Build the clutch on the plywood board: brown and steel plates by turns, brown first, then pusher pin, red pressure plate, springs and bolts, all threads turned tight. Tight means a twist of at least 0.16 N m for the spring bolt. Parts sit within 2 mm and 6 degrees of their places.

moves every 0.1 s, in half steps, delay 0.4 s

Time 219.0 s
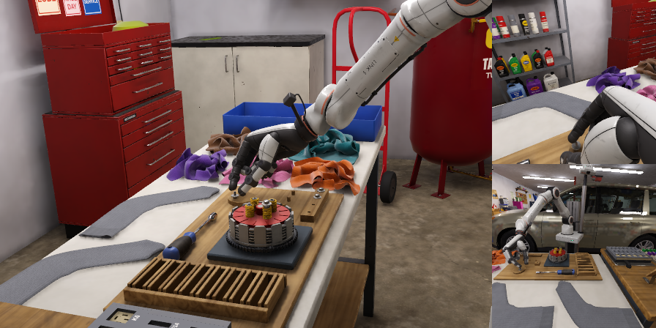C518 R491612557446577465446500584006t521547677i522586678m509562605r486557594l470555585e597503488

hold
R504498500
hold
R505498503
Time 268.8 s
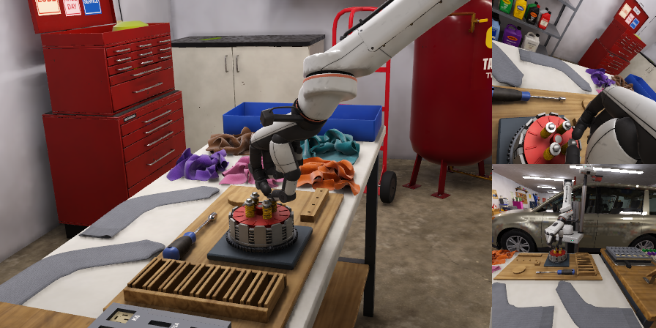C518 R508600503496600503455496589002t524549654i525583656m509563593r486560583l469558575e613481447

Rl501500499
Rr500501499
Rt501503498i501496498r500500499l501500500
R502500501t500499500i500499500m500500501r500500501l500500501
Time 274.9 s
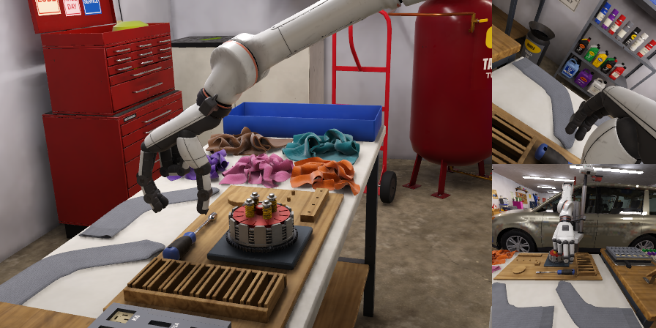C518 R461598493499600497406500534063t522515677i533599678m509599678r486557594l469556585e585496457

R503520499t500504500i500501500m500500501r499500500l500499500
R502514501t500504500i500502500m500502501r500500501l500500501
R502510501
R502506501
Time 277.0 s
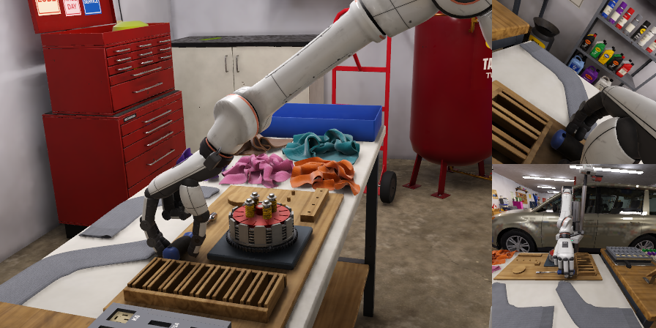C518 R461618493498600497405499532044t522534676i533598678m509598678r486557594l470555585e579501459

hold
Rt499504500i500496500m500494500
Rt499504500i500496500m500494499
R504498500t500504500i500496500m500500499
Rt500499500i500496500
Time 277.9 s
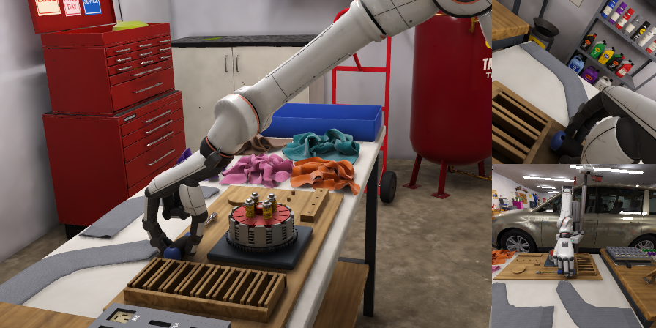C518 R461618493498600497405499532031t521540677i533591678m509592677r486557594l470555585e579501459

Rt503530490r500500496l501501496
Rt503530490i498485495m499485494r500500496l501501496
R502494501r500500496
R502488501r500501496l500501497
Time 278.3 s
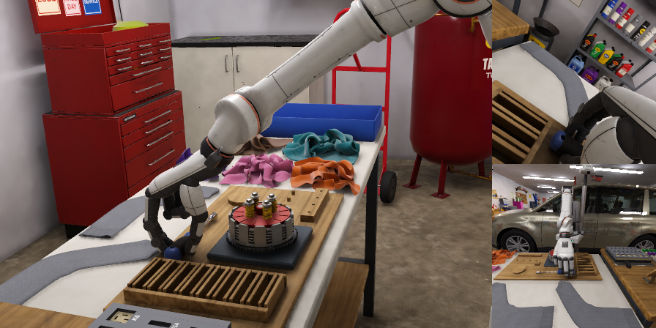C518 R461618493498600497405499532026t521542676i534590678m509590678r486557591l470556582e579501459

R502474501r500501496l500501497
R503456499
R506428501496500500500r499501496l500501497
R511408505490500502500
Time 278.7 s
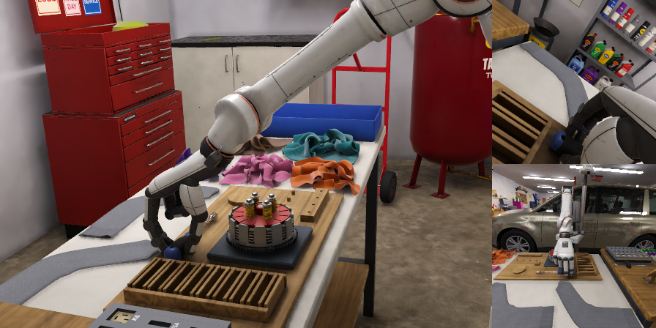C518 R461617493498600497405499532026t521542676i534589677m508589678r486557586l470557577e579501459

R523402511478498505500
R535402515468498507500r500502498l500501499
R544404519455496511500
R552410521442494514500
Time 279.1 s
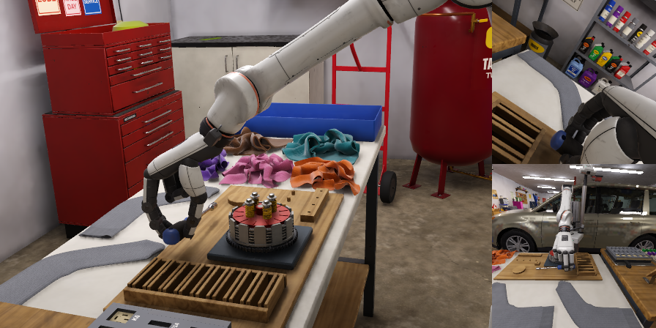C518 R461606493497600495405499532026t521542676i534589677m508589678r486558582l469558574e583498458

R557412525435494515500
R557414525435494515500
R558418523435494515500
R558422522433494514500
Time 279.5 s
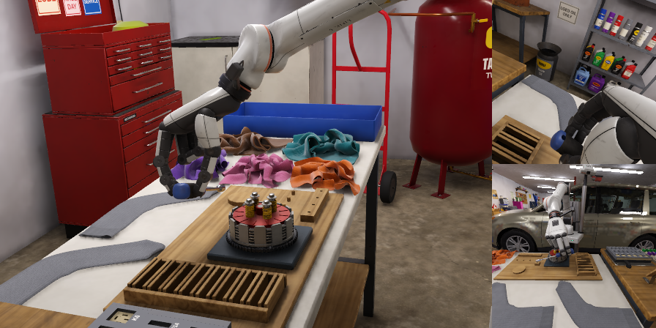C518 R469586495491595469405501531026t521542676i534589677m508589678r486560580l469559573e592492461

R557424519432494516500
R557424516435494515500
R555430515435492515500
R549440513438492514500
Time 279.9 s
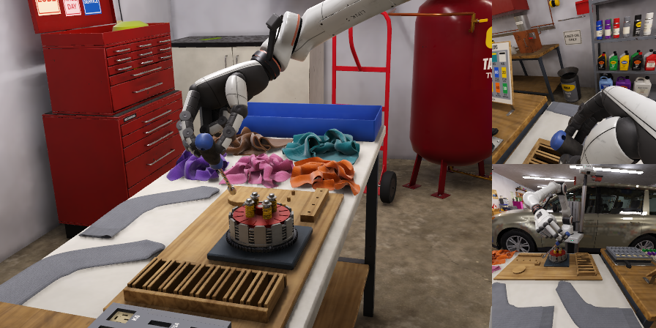C518 R480567497482569429404502526026t521542676i534589677m508589678r486560580l469559573e598493471

R539464510451494510500
R529486505465494508500
R517500502480496504500
R506508501
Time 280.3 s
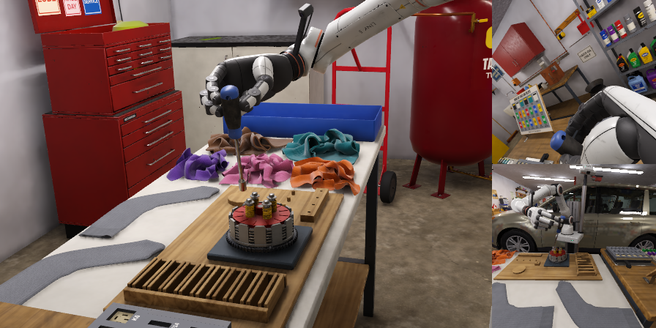C518 R492549499479528406402501522026t521542676i534589677m508589678r486560580l469559573e600496479

R503506499497498501500
hold
hold
hold
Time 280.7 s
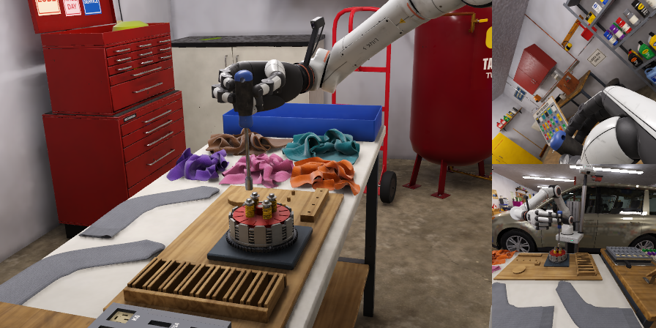C518 R497546500480506402402500520026t521542676i534589677m508589678r486560580l469559573e599499484

R503498499
R503500499498500499500
R503504499496502500500
R502508501496506500500
R502510501496506500500
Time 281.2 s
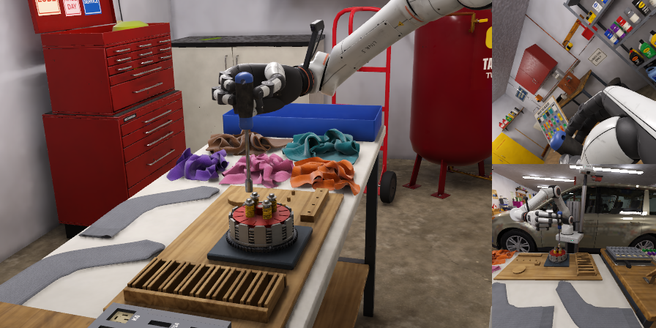C518 R497546500481506402402500519026t521542676i534589677m508589678r486560580l469559573e599500485

R503508499497504501500
hold
R503498499500502500500
hold
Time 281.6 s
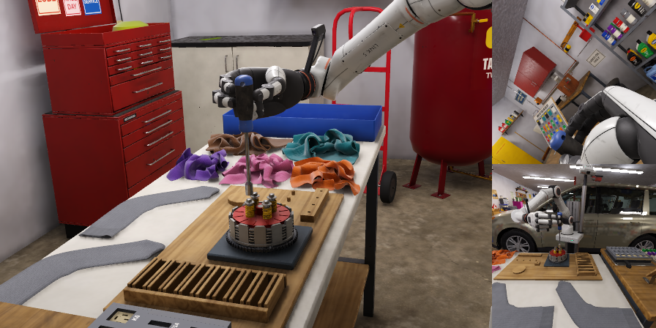C518 R497548500478503402402501522026t521542676i534589677m508589678r486560580l469559573e599500485

hold
Rt502530490i498486496m500485494r499501499
hold
hold
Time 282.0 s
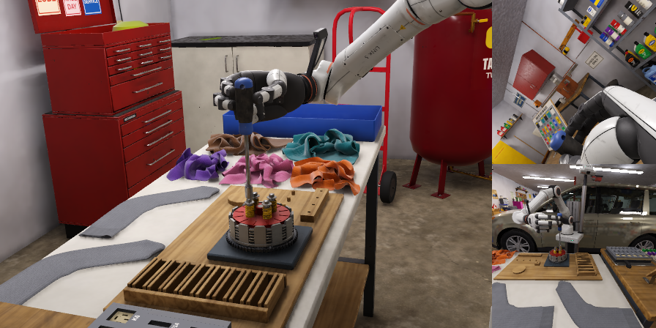C518 R497549500477502403403501523026t521542676i534589677m508589678r486560580l469559573e599500485

hold
R501498498498498499500
hold
R501502498
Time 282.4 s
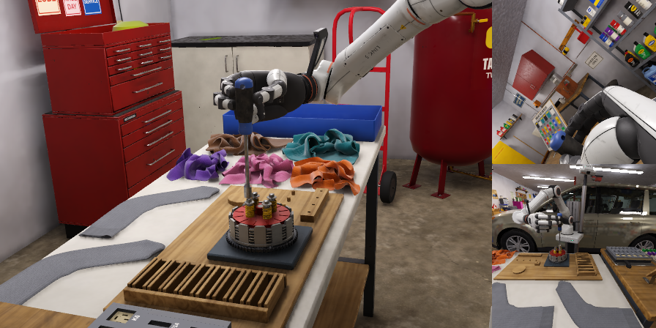C518 R497549500477502403403501523026t521542676i534589678m509589678r485561579l469559572e599500485

R504504497500498500500
R503506499
R503506499
R503506499
hold
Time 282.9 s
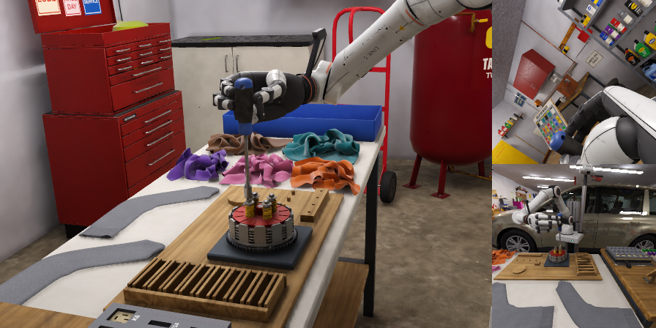C518 R497549500478501403403502522026t521542676i534589678m509589678r485561579l469559572e599500485

hold
hold
R503498499t501516496i499493498m500492497
Rt501500500i500499500m500499500
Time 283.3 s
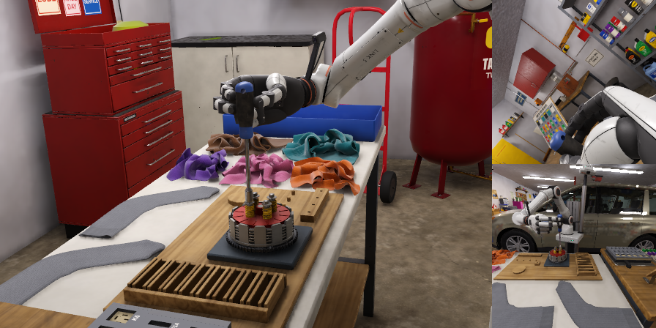C518 R497551500478501402402502522026t521542676i534589678m509589678r485561579l469559572e598501486

Rt500499500i500501500m500501500
Rt500499500i500502500m500502500
Rt500499500i500503500m500502500
Rt500498500i500503500m500503500
Rt500493500i500507500m500508500r500500504l501498503
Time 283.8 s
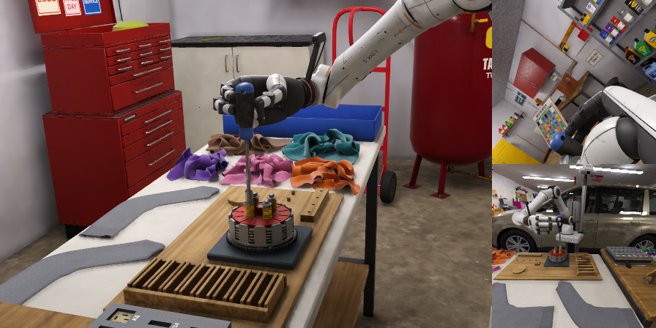C518 R497551500478501402402502522029t521540677i534590678m509590678r485561579l469559572e598501486

Rt500495500m500507500r500498505l500498504
Rr500497510l501497508
Rl501499505
Rt501500500r500500505l501500504
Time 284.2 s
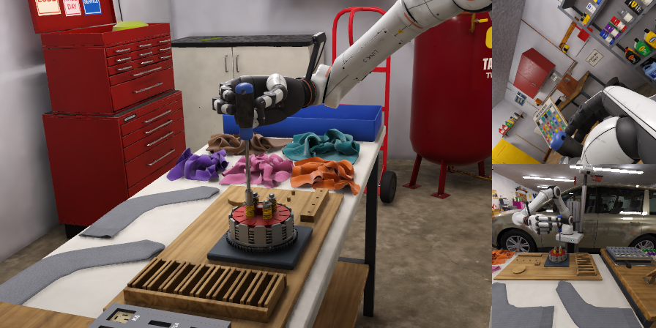C518 R497551500478501402402502522037t521537677i534595678m509595678r485560580l469559573e598501486

Rr500500503l501500502
R501498498503500499500r500500503l500500502
R501496498507500499500l500500502
R503492499521500497500r500500502l500500502
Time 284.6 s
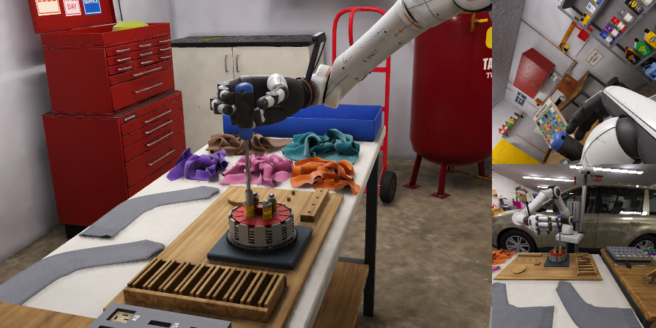C518 R497551500478501402402502522044t521534677i534599678m509600678r486558590l469557581e598501486

R503490499539500492500
R503484495556500490500l501499501
R500484491566500488500
R500484491571500488500
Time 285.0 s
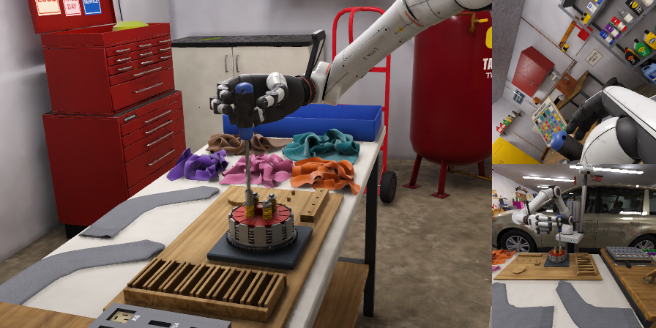C518 R497551500479506403402502522044t521534677i534599678m509600678r486558593l469556583e598500485

R501486489573500487500
R500486487573496487500
R497486483572492484500
R493490483568478480500
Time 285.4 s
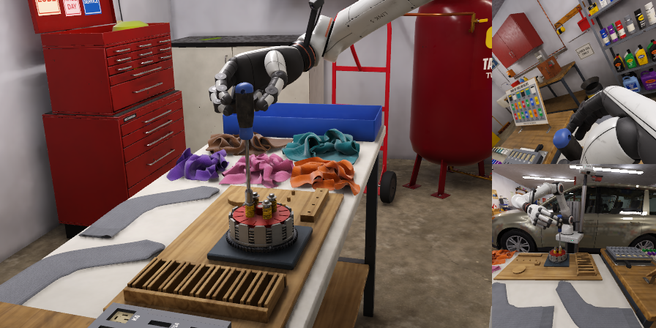C518 R497551499482553417402501522044t521534677i534599678m509600678r486557594l470555584e606490473

R490492484560460473500
R489498486553448468500
R491498487544442473500
R495498487533442483500
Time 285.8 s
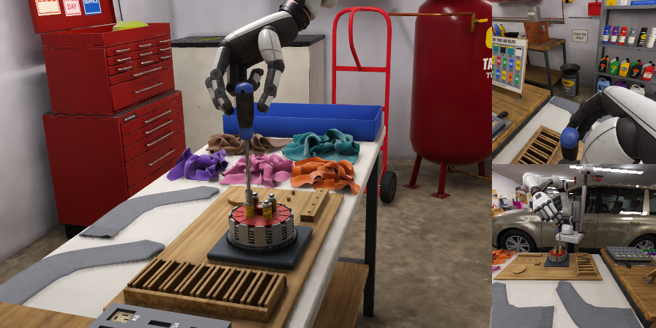C518 R497551499494586450402503517044t521534677i534599678m509600678r486557594l470555584e611485462

R500500487528444487500
R503502486525444490500
R503502486519432494500
R505502489510418498500
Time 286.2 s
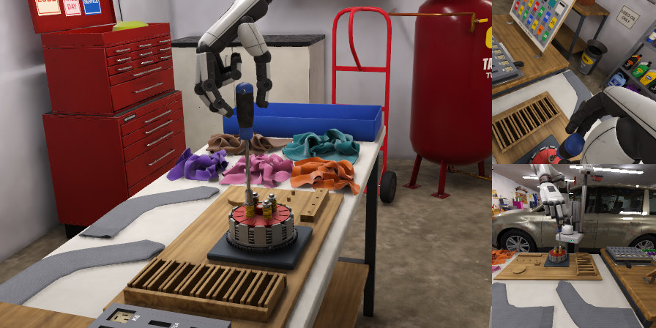C518 R496551498526596493405524479044t521534677i534599678m509600678r486557594l470555584e598489461

R508500493503416499500
R511500496498416499500
R511500496496418498500
R511502496497420496500
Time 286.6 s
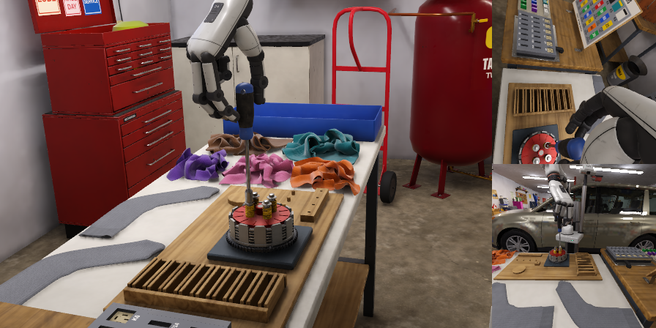C518 R496551497525594523428534439044t521534677i534599678m509600678r486557594l470555584e592492461

R509502495497424496500
R508502497497438496500
R507502499497460496500
R505502498499478497500
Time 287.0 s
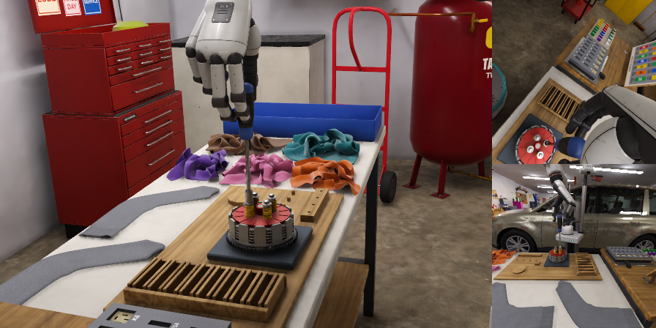C518 R496550497508594533471534411044t521534677i534599678m509600678r486557594l470555584e588496463

hold
R503500499499500497500
hold
hold
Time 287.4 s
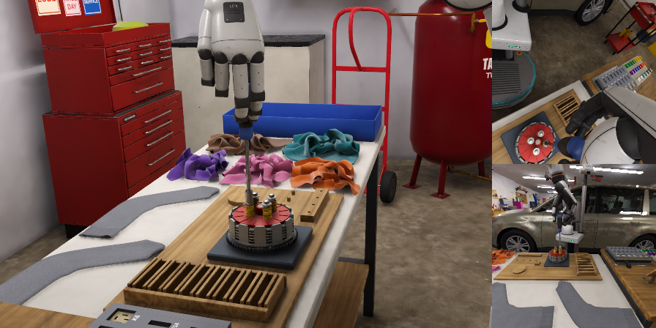C518 R496551497494594534511534407044t521534677i534599678m509600678r486557594l470555584e583499463

hold
hold
R504498500
R506498501
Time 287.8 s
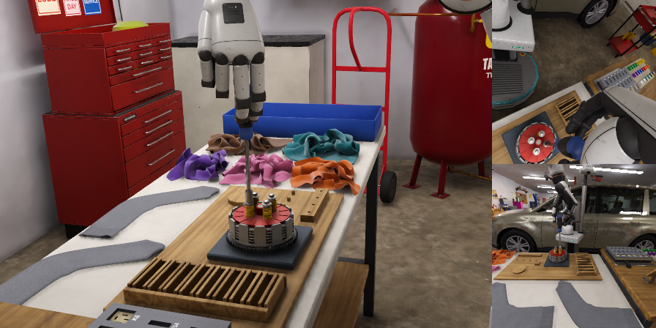C518 R496551497496594533511534406044t521534677i534599678m509600678r486557594l470555584e582500464

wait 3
Rt500505500i500496500m500495500
R504500500t500506500
Ri500496500m500495500
R504498502t500505500i500496500m500494500
Rt500504500i500496500
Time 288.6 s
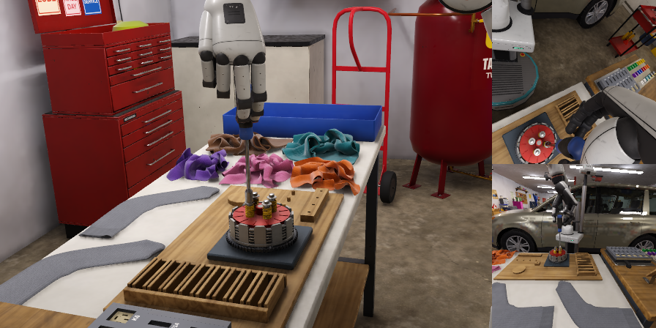C518 R497551497496594533511533406044t521534677i534599678m509600678r486557594l470555584e582500464

R504498500500504500500t500504500i500496500m500494500
R503498499500522500500t499500500i500495500m500499500
R500498500500544500500t500504499i500499500m499498499
R499498502499562502500t501512497i499497499m499495498r500500497l500501498
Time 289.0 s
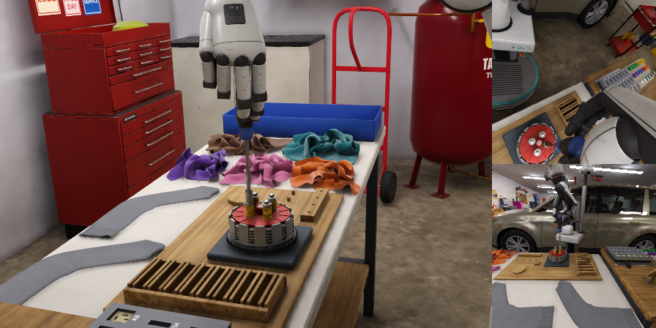C518 R497551497496594533511534406032t522540677i534594678m509593678r486557594l470555584e583500464

R498498504499572502500t502519495i499494498m499492497r500500496l501501496
R496498505501580503500t502519494i499492497m500491496r500500496
R496498505501582503500t502519494i499491497m500490496r500500496l501501496
R497498505501586503500t502519495r500500496l501501497
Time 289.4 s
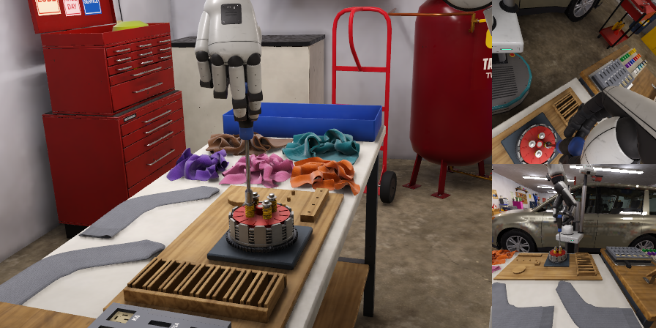C518 R497551497504594533490534406027t521542677i534591678m509590678r486557594l470555584e585498463

R499498506503584504500r500501496l501501497
R499498506503586504500i498492498r500501496l500501497
R501498507503586504500
R502498510504584502500r500501496l500501497
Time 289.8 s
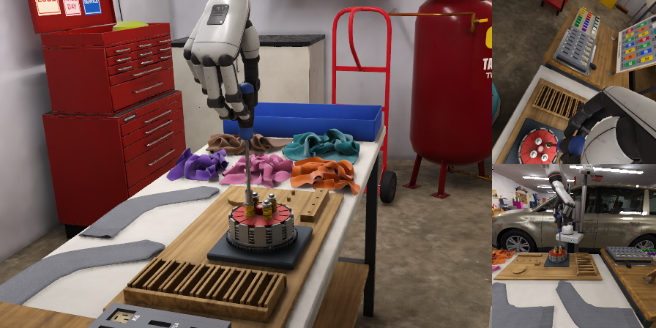C518 R496551497523594525438534429025t521544676i534590677m509590678r486557588l470557579e591494462

R503498508502586501500
R501498507502586501500m500489496r500501497l500501497
R504498506503584499500
R506498505503586499500t502518495r499502498
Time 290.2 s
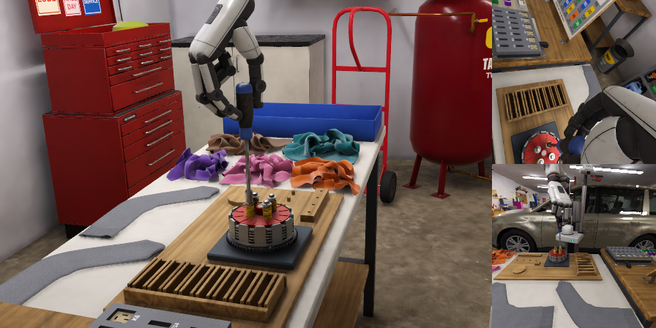C518 R496551498532594508409534475025t521544677i534590678m509590678r486558584l470558576e596490459

R508498506503588499500
R509498504501590498500
R509498504501594498500
R510498503502598496500
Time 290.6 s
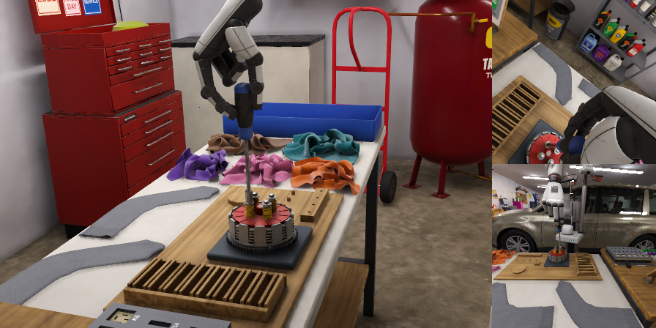C518 R496551498531594487413534535025t522544677i534590678m509590678r486559580l469559573e601487455

R511498501502602496500
R511498501499602497500
R512498499499602497500
R511498496500600496500
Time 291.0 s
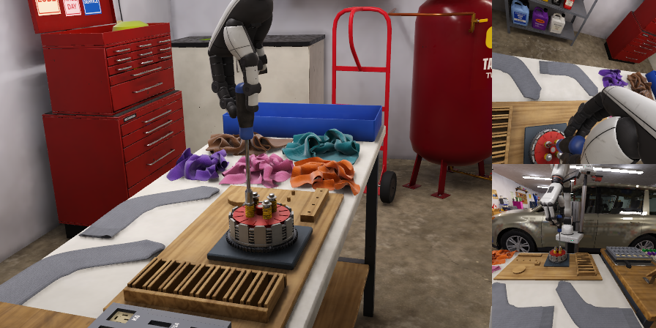C518 R496551499512594469464533587025t522544677i534590678m509590678r486560580l469560572e601486452

R510498494497602496500
R510498494496602498500
R508498493497602496500
R506498492497604496500
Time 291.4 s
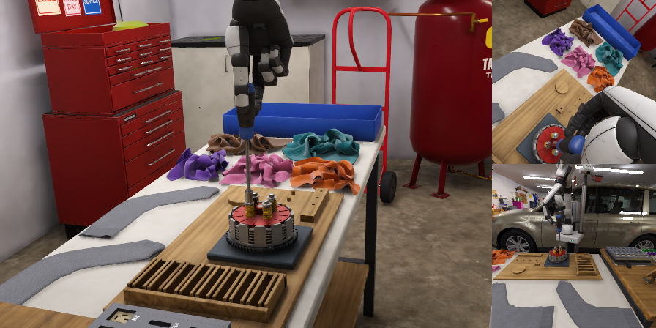C518 R497551499489594469527533590025t522545676i534591678m509590678r486560580l469560572e597488453

R504500491498604499500
R504500491497600501500
R502500492497600501500
R501500494497596501500
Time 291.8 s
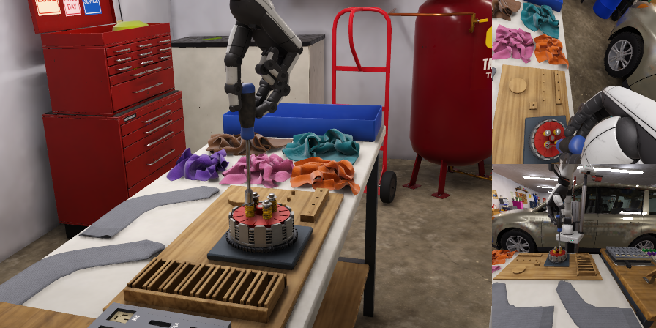C518 R497551498470595488587533536025t522545676i534591678m509590678r486560580l469560572e585495456

R500500496497588501500
R498498495497582501500
R497498496499570502500
R498498499499558502500
